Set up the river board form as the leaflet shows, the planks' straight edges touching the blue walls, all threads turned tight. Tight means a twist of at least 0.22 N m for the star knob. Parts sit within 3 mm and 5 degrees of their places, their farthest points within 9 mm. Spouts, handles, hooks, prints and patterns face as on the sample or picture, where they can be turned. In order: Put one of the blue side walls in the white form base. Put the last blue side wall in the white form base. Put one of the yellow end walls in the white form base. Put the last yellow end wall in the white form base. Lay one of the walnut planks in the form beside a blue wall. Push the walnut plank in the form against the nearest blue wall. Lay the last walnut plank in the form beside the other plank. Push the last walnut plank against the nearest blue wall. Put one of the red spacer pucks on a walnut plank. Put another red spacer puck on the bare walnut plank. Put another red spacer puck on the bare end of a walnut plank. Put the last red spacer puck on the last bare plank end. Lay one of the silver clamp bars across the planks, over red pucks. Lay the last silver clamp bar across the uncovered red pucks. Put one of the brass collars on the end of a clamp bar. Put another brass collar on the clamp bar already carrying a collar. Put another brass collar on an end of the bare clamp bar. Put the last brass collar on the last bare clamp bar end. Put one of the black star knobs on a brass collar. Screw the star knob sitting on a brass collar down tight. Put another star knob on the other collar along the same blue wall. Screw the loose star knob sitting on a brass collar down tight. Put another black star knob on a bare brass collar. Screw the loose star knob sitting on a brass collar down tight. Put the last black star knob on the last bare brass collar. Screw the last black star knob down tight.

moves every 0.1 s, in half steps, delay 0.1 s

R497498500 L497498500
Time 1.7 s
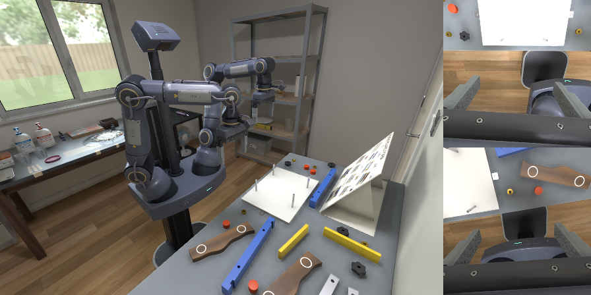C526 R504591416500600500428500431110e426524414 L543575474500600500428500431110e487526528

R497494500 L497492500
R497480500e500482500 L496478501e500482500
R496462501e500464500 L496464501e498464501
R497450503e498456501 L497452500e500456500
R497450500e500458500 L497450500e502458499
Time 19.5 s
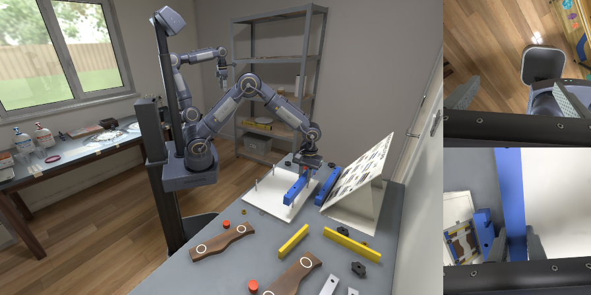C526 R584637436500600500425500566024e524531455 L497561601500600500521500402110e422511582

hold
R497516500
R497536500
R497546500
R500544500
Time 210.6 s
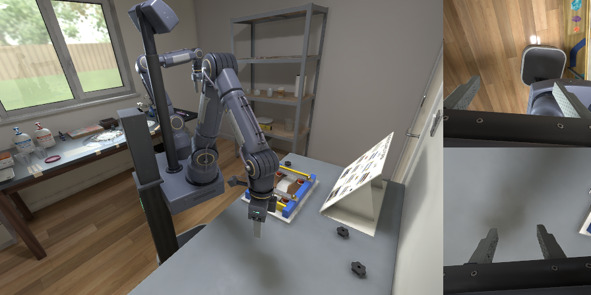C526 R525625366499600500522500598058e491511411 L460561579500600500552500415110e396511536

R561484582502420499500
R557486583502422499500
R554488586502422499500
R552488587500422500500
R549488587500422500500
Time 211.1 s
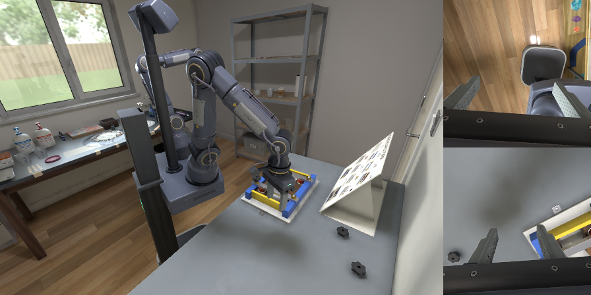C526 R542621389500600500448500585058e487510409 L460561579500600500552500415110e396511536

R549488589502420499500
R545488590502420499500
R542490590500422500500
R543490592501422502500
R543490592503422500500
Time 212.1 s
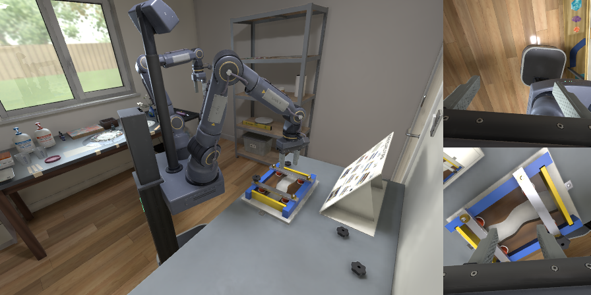C526 R566616441500600500413500451058e506512426 L460561579500600500552500415110e396511536

R535494594502422499500
R536496595502422499500
R536500598500420500500
R531504596500420500500
R531508596502420499500
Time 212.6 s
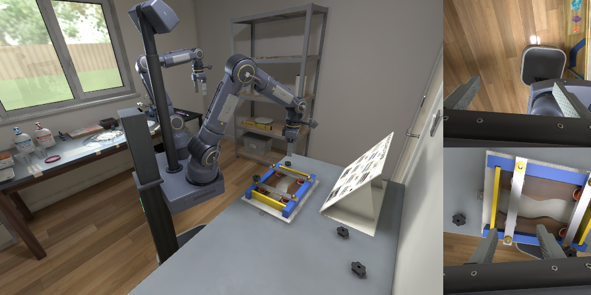C526 R577615468500600499470499405058e518517438 L460561579500600500552500415110e396511536

R531516596502422499500
R530528598500422500500
R528546599500422500500
R526560590502428499500
R522580576502438499500
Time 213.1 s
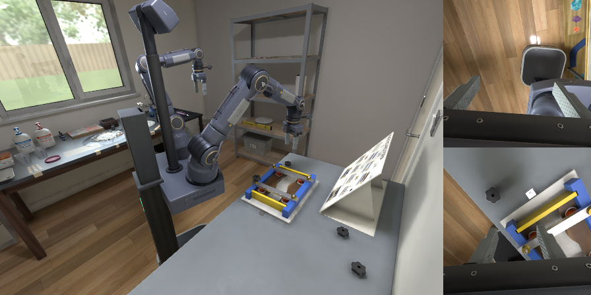C526 R585624495500600499543500410058e532531453 L460561579500600500552500415110e395511536

R515596555502454499500
R509600532502472499500
R504592515502486499500
R501566504
R500538500
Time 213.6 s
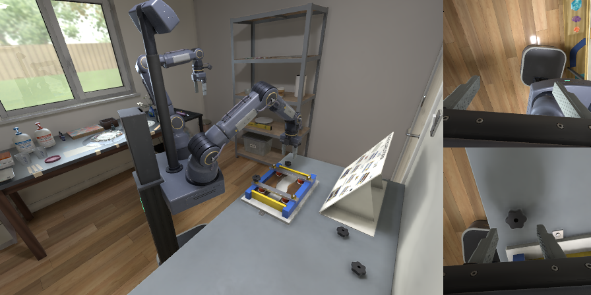C526 R588649506500600500569500428058e542546463 L460561579500600500552500415110e395511536

R500516497500500500500
hold
R499498498
hold
hold
hold
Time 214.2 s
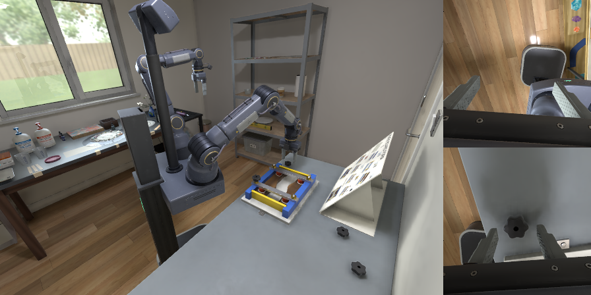C526 R588652507500600500569500428058e542548463 L460561579500600500552500415110e395511536

hold
R497498497
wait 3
R499512498
R497524500
R496528498
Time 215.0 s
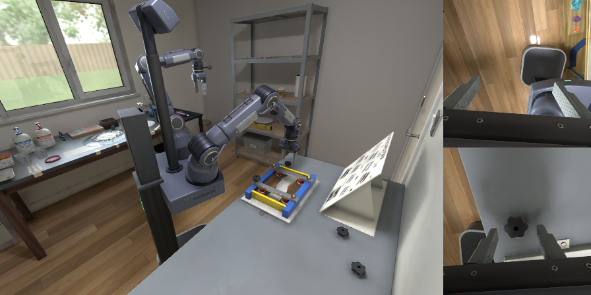C526 R588654506500600500569500428058e543549464 L460561579500600500552500415110e395511536

R497524500502500499460
R497518500502500499460
R499508498500500500460
R499502498500500500460
R499498498500500500466
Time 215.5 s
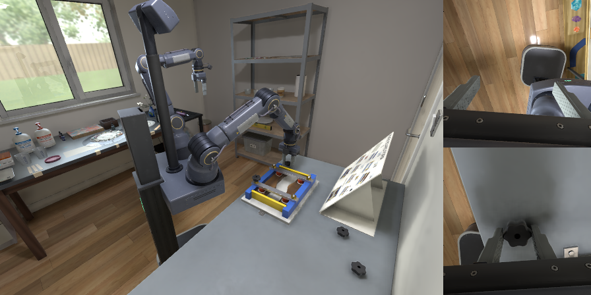C526 R588659507500600500569500428034e544551464 L460561579500600500552500415110e395511536

hold
hold
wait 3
R499484498500498500500
R497464497500494500500
R494434492500488500500
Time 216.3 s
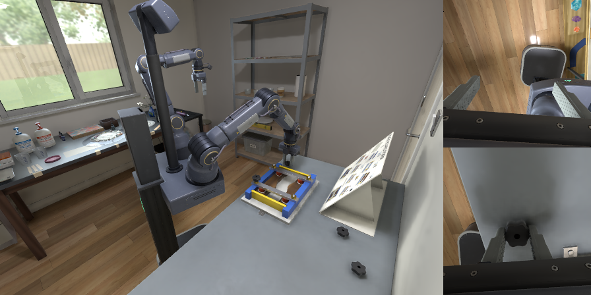C526 R588657507500600500570500429034e543549464 L460561579500600500552500415110e395511536

R488410489500478500500
R481404484500458500500
R475410477500438500500
R471436469500426500500
R470462468500420500500
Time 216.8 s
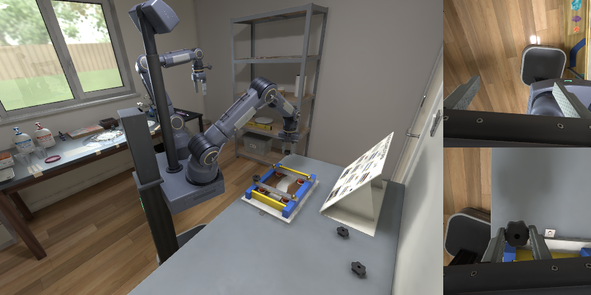C526 R583635502500600500592500461034e536534452 L460561579500600500552500415110e395511536

R469482469498420501500
R469490469500418500500
R469496469500418500500
R469498469500420500500
R469498469500418500500
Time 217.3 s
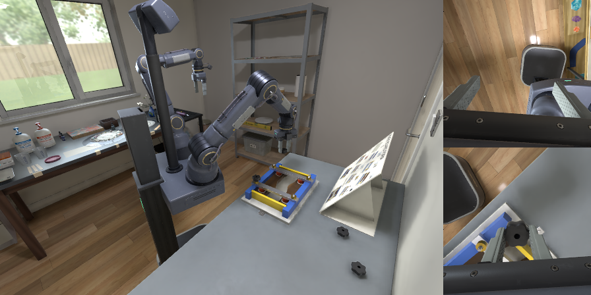C526 R575631494500600500593500536034e534530440 L460561579500600500552500415110e396511536

R469498469500420500500
R467498467500418500500
R469498469500420500500
R469500469498418501500
R469500469498420501500
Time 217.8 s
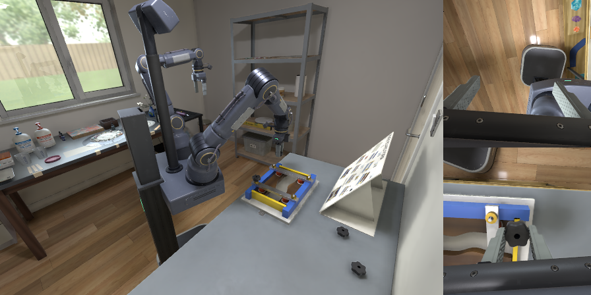C526 R567631486500600500542500591034e532528430 L460561579500600500552500415110e396511536

R470502468500420500500
R471506469500424500500
R478512480500444500500
R486514486501466502500
R492514494501484502500
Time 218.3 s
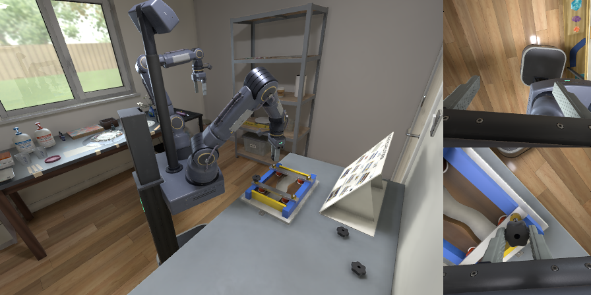C526 R560633479500600500479500598034e530527423 L460561579500600500552500415110e396511536

R497514497
hold
hold
R497498500499500498500
hold
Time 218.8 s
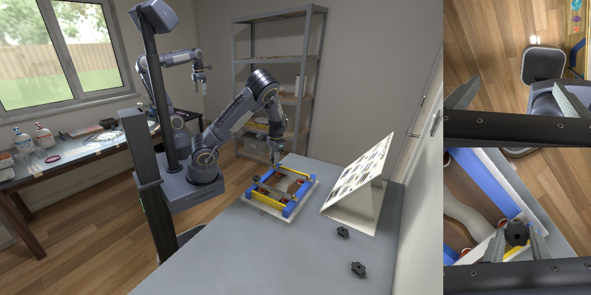C526 R560635478499600500475500597034e531528424 L460561579500600500552500415110e396511536

hold
R500502500
R503506500
R500508500
R500510500
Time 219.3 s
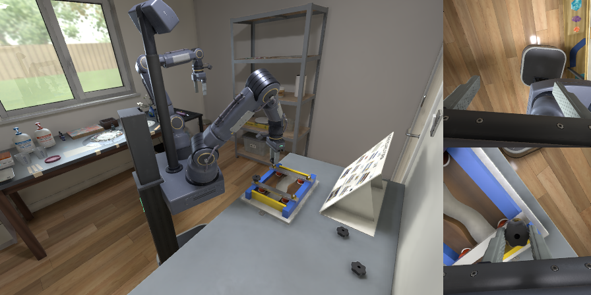C526 R560636478500600500475500597034e532529424 L460561579500600500552500415110e396511536

R499514498
R499514498
R499510498
hold
hold
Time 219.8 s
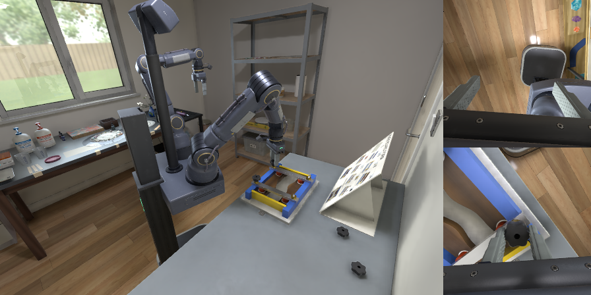C526 R560639479500600500475500597034e533530425 L460561579500600500552500415110e396511536

hold
R497506497500536500500
R497506497500574500500
R497506497500596500500
R497506497500604500500
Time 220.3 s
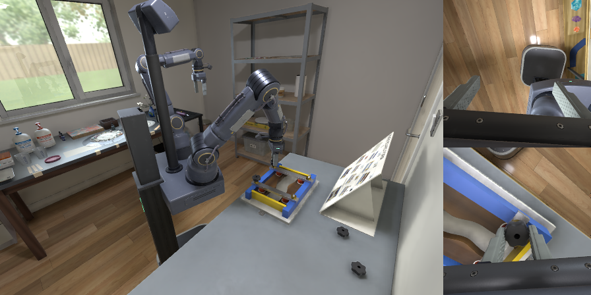C526 R560639478500600500520500598034e532528427 L460561579500600500552500415110e396511536

R497506500500608500500
R497506500500612500500
R497506500500612500500
R497506500500610500500
R497506500500612500500
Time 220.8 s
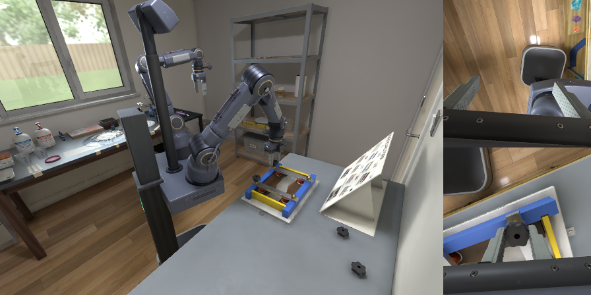C526 R560639478500600500594500534034e528524434 L460561579500600500552500415110e396511536

R500506500500614500500
R500506500500612500500
R500506500500612500500
R500506500500612500500
R500506500500610500500
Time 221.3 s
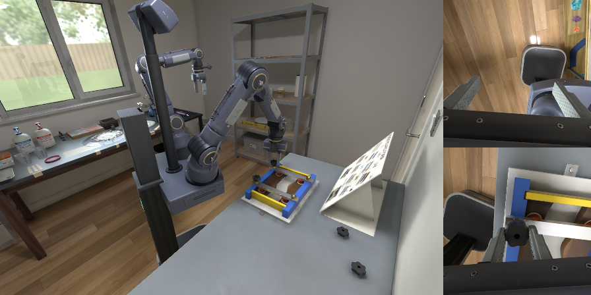C526 R560639478500600500576500436034e524522441 L460561579500600500552500415110e396511536

R500506500500614500500
R502506499500610500500
R502506499500612500500
R502506499500614500500
R502506499500610500500
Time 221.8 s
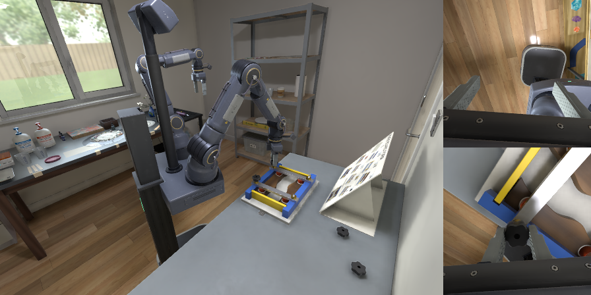C526 R559639479500600500483500402034e520520449 L460561579500600500552500415110e396511536

R502506499500612500500
R500506497500614500500
R502506496500612500500
R502506496500610500500
R500506497500608500500
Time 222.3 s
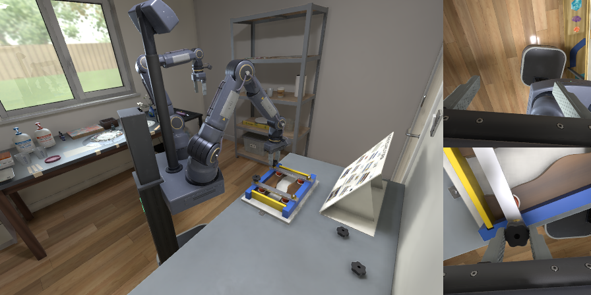C526 R560639479500600500406500466034e514519460 L460561579500600500552500415110e396511536

R499506496500600500500
R499506496500586500514e490508529
R499504496500552500500
R499502496500518500500
hold
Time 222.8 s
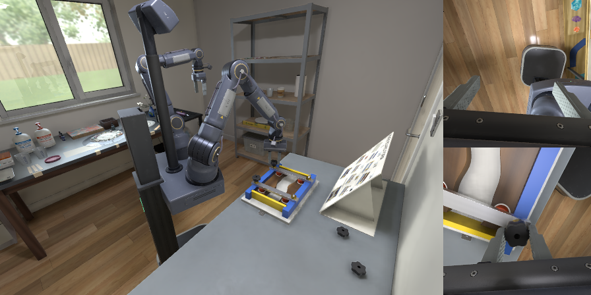C526 R560639479500600500403500526047e511520466 L460561579500600500552500415110e396511536

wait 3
R499498498
hold
hold
R499498498500466500500
R499500498500432500500
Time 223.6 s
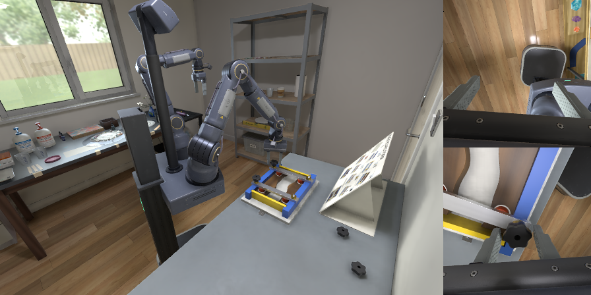C526 R560639478500600500403500524048e512520465 L460561579500600500552500415110e396511536

R499500498500408500500
R499500498500398500500
R499498498500394500500
R499498498500390500500
R499498498500390500500
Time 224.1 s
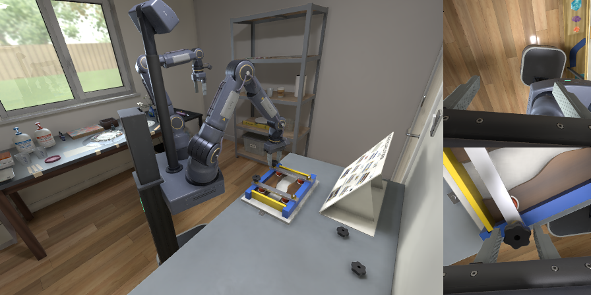C526 R560639478500600500423500437048e517519455 L460561579500600500552500415110e396511536

R499500498500392500500
R499500498501390502500
R499500498500390500500
R499498498500392500500
R499498498500392500500
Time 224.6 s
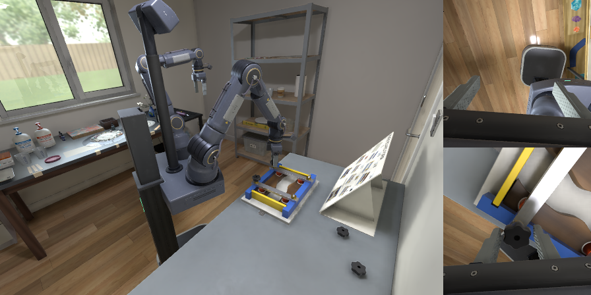C526 R560639479500600500516500401048e522521445 L460561579500600500552500415110e396511536

R499498498500392500500
R499500498500388500500
R499500498500390500500
R499498498500390500500
R499498498500392500500
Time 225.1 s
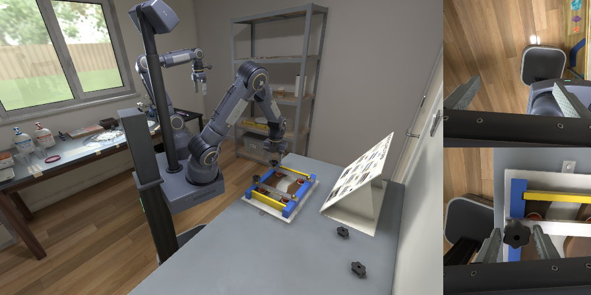C526 R560639478500600500593500464048e526523437 L460561579500600500552500415110e396511536

R499500498500390500500
R499500498500390500500
R499498498500392500500
R499498498500392500500
R497500500500390500500
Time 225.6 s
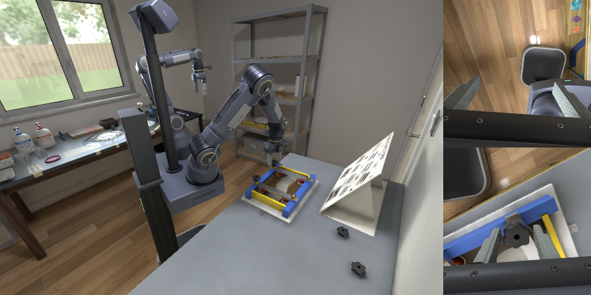C526 R560639478500600500579500562048e530526431 L460561579500600500552500415110e396511536

R497500500502388499500
R499500498500392500500
R499498498500402500500
R499498498500420500460
R499500498500450500460
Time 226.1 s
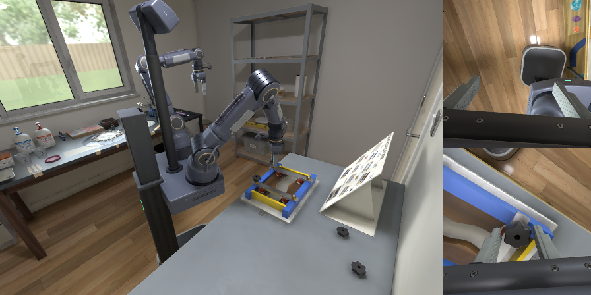C526 R560639478500600500493500600048e533529425 L460561579500600500552500415110e396511536

R499500498500474500460
hold
R497498500500498500462
hold
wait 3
R497498497500536500500
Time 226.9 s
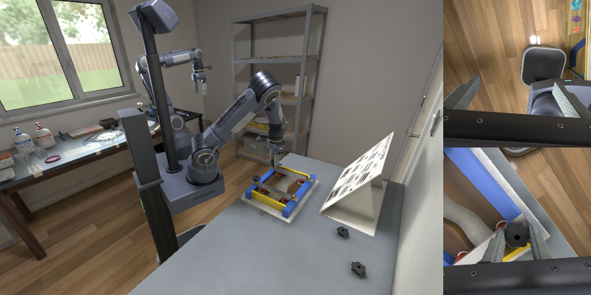C526 R560639479500600500475500597034e533530425 L460561579500600500552500415110e396511536

R497498497500574500500
R497498497500594500500
R499498498500606500500
R499498498500612500500
R499498498500610500500
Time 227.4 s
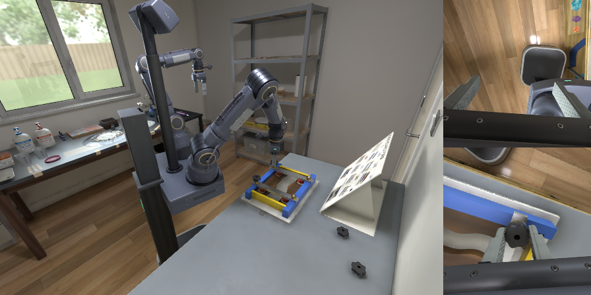C526 R560639478500600500549500587034e530527430 L460561579500600500552500415110e395511536

R499498498500610500500
R499498498500610500500
R499498498500612500500
R499498498500610500500
R499498498500610500500
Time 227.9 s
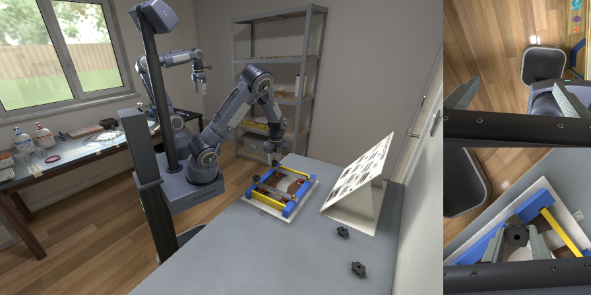C526 R560640478500600500600500502034e527523436 L460561579500600500552500415110e396511536

R499498498500610500500
R499498498500608500500
R499498498500612500500
R499498498500608500500
R499498498500608500500
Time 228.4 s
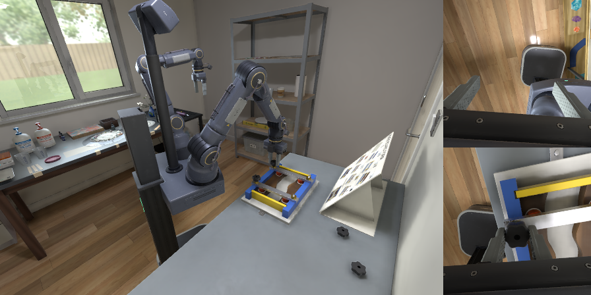C526 R560640478500600500551500414034e522521444 L460561579500600500552500415110e396511536

R500498497500610500500
R500498497500612500500
R500498497500608500500
R500498497500610500500
R500498497500610500500
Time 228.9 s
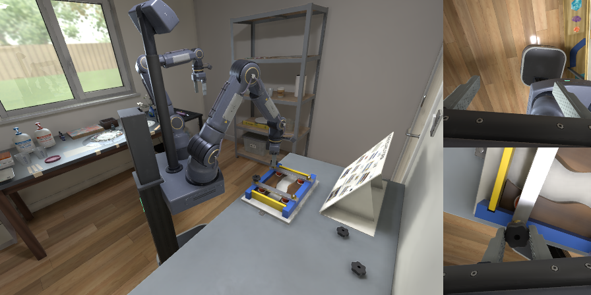C526 R560640479500600500452500412034e518520453 L460561579500600500552500415110e396511536

R500500497500608500500
R500500497500608500500
R500500497500608500500
R499500496500602500500
R499498496500584500514
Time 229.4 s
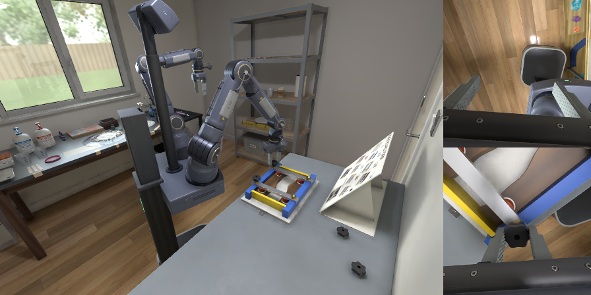C526 R560640479500600500400500495034e513520464 L460561579500600500552500415110e396511536

R499498496500552500500
hold
hold
hold
hold
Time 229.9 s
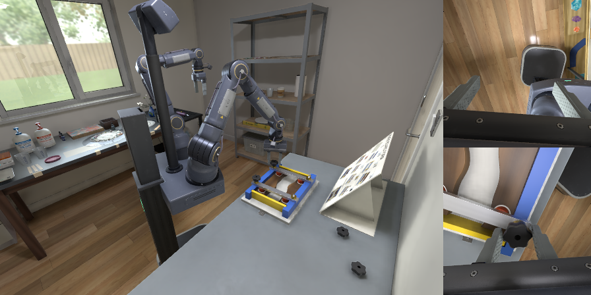C526 R560639478500600500404500527048e511520466 L460561579500600500552500415110e396511536

R497500500
hold
hold
R499500498
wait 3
R499498498500468500500
R499498498500432500500
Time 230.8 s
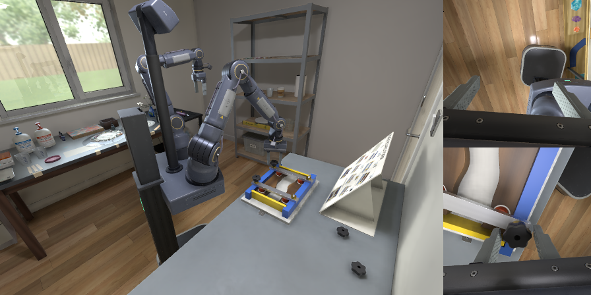C526 R560640478500600500403500523048e512520465 L460561579500600500552500415110e396511536

R499498498500410500500
R499500498500396500500
R499500498500392500500
R500498497500390500500
R500498497500392500500
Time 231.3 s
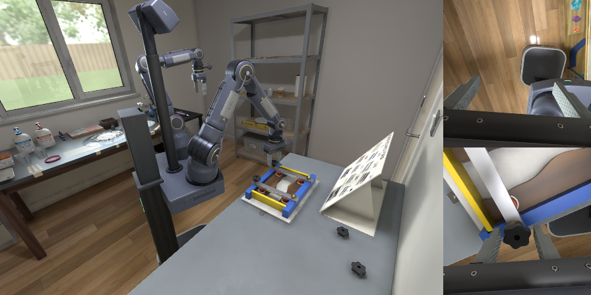C526 R560640478500600499422500437048e517520455 L460561579500600500552500415110e396511536

R499498498501388502500
R499498498501390502500
R499498498500390500500
R499500498500390500500
R499500498500392500500
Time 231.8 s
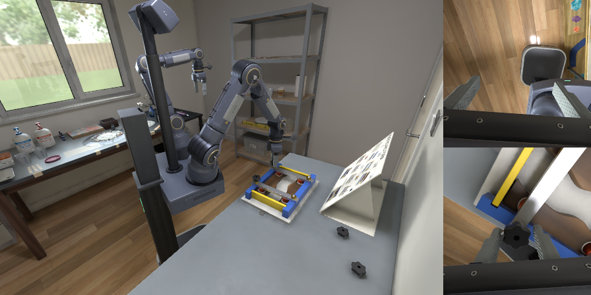C526 R560640478500600500516500401048e522521446 L460561579500600500552500415110e396511536

R499498498500390500500
R497498500500390500500
R499500498500390500500
R499500498500392500500
R499498498500390500500
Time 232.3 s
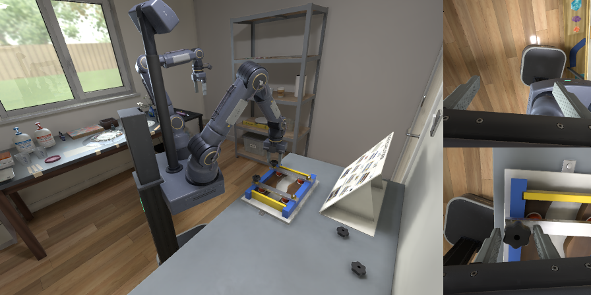C526 R560640478500600500593500465048e526523438 L460561579500600500552500415110e396511536

R499498498500392500500
R499500498500392500500
R499500498500392500500
R497498500500390500500
R497498500500392500500
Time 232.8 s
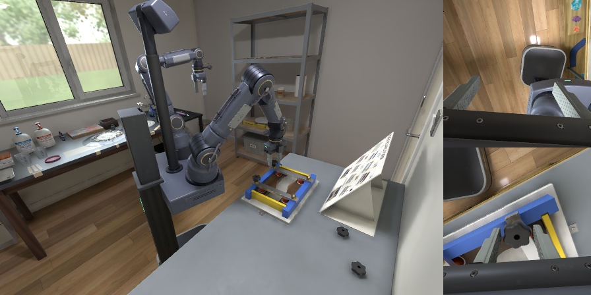C526 R560640478500600500579500562048e530526431 L460561579500600500552500415110e396511536

R499500498500390500500
R499500498500392500500
R499498498501402502500
R499498498501418502460
R499500498500448500460
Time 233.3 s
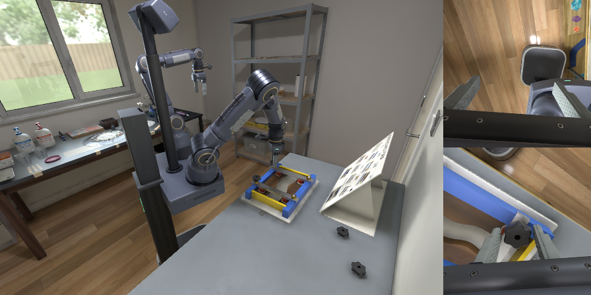C526 R560640478499600500487500599048e533530425 L460561579500600500552500415110e396511536

R498500501502474499460
R497498500502490499500
R499498498500498500465
hold
hold
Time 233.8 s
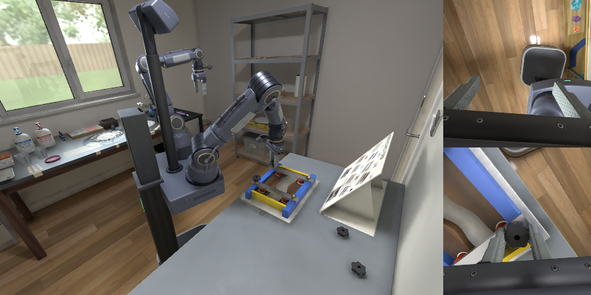C526 R560640479500600500475500597034e533530425 L460561579500600500552500415110e396511536

hold
hold
R499498498500536500500
R499498498500574500500
R499498498500596500500
R499498498500606500500
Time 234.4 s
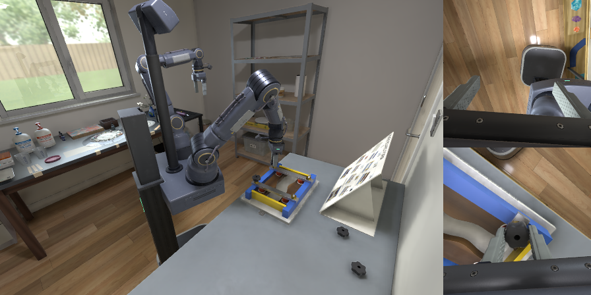C526 R560640478500600500530500595034e532528428 L460561579500600500552500415110e396511536

R499498498500608500500
R499498498500610500500
R499498498500610500500
R499498498500612500500
R499498498500610500500
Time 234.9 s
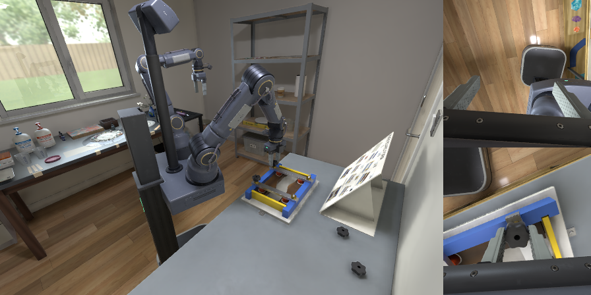C526 R560640478500600500595500532034e528525434 L460561579500600500552500415110e396511536

R499498498500610500500
R499498498500610500500
R499498498500610500500
R499498498500610500500
R499498498500610500500
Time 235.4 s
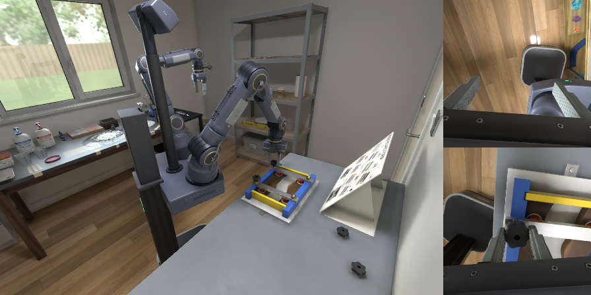C526 R560640478500600500575500434034e524522441 L460561579500600500552500415110e396511536

R499498498500610500500e490494522
R499498498500608500500
R499498498500608500500
R500498497500610500500
R500498497500610500500
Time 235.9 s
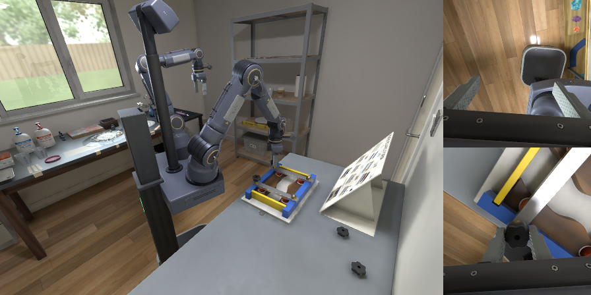C526 R560640478500600499482499402034e520520449 L460561579500600500552500415110e396511536

R500498497500612500500
R500498497500608500500
R500498497500612500500
R500498497500608500500
R500498497500606500500
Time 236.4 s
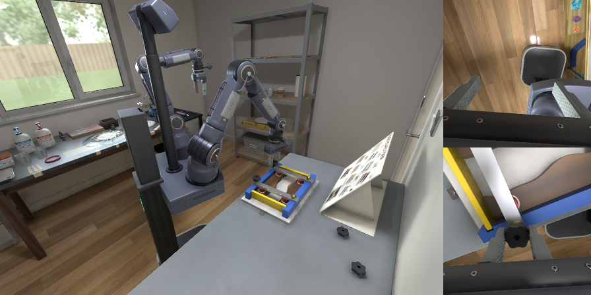C526 R560640479499600500406499467034e516520459 L460561579500600500552500415110e396511536

R500498497500600500500
R500498497500584500514
R500498497499548498500
hold
R499498496500502500500
